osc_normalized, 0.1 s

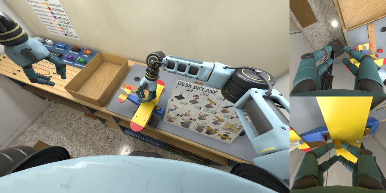R 413 31 212, -33 20 -92, -53 -85 0, 17, tips 18 -16 130, 19 18 131, -19 6 127, -19 -6 127. L 359 356 416, 0 0 -100, 80 -60 0, 26, tips 19 21 131, 19 -21 131, -19 -21 131, -19 21 131. Base. Head 5 57. Camera 125 6 692, 54 4 -84, 8 -100 0

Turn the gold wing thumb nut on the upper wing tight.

[-0.007, -0.011, 0.005, -0.001, 0.000, 0.227, 0.59, 0.000, -0.013, 0.001, 0.000, 0.013, 0.000, 0.000, 0.016, 0.001, 0.000, -0.016, 0.001, 0.000, 0.000, 0.000, 0.000, 0.000, 0.000, 0.53, 0.000, 0.000, 0.000, 0.000, 0.000, 0.000, 0.000, 0.000, 0.000, 0.000, 0.000, 0.000, 0.000, 0.000, 0.000, 0.000, 0.000]
